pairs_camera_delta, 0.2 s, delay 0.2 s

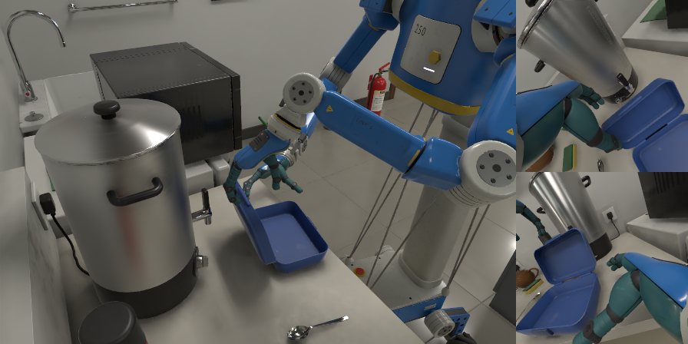R 44 65 1004, 15 81 -57, -99 9 -13, 96, tips 15 -29 113, 21 122 113, 4 123 115. L -5 38 733, 7 81 58, 93 -26 26, 74, tips 15 -2 125, 21 -91 126, 4 -92 125. Base. Camera 668, 0 -83 -56

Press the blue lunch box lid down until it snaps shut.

R: position x=+4 y=+43 z=-12 rotation rx=+0.1 ry=+0.0 rz=+0.0 thumb thumb_x=+0 thumb_y=+2 thumb_z=+1 index index_x=+0 index_y=-1 index_z=+1 middle middle_x=+0 middle_y=-1 middle_z=+0 | L: position x=-10 y=+34 z=+18 rotation rx=+0.6 ry=+0.8 rz=-1.1 grip=+1 thumb thumb_x=+0 thumb_y=+0 thumb_z=+0 index index_x=+0 index_y=+0 index_z=+0 middle middle_x=+0 middle_y=-1 middle_z=+0 | base forward=+0 left=+0 turn_left=+0.0
